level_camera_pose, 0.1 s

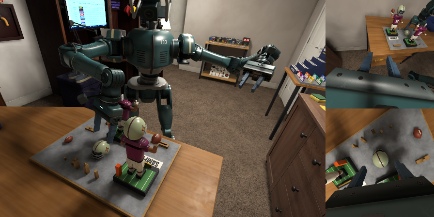R -187 403 468, -19 96 -21, -74 0 67, 78. L 363 244 620, -58 54 -61, -72 1 69, 40. Base. Camera 1306, 4 51 86, 100 -7 0
R453601367481596479426500567078 L591561405442554439428501569040 B500500500

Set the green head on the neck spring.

R452606367481596482433500574078
